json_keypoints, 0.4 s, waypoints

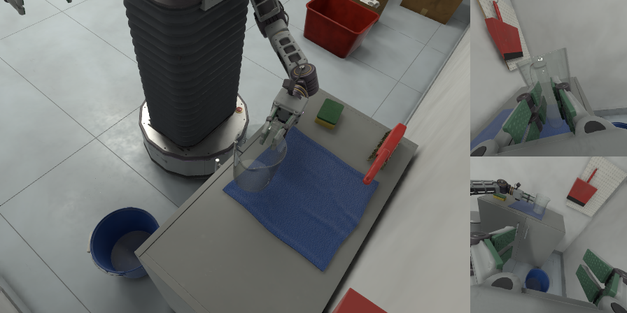R 488 -20 1082, 8 92 -37, 99 -3 14, 112. L 343 605 933, 98 18 -5, 18 -98 2, 20. Camera 805 794 1563, -47 -29 -83, -63 78 8
{"right": {"points": [477.5, -130.7, 1127.0, 422.2, -17.5, 1073.4, 552.8, -22.0, 1091.5]}, "left": {"points": [225.1, 583.5, 939.1, 346.6, 584.9, 933.5, 339.5, 624.4, 932.9]}}

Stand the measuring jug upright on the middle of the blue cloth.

{"right": {"points": [477.4, -130.8, 1127.0, 422.1, -17.5, 1073.4, 552.7, -22.1, 1091.6]}, "left": {"points": [193.6, 608.7, 933.7, 305.3, 653.3, 928.2, 296.4, 671.2, 928.1]}}
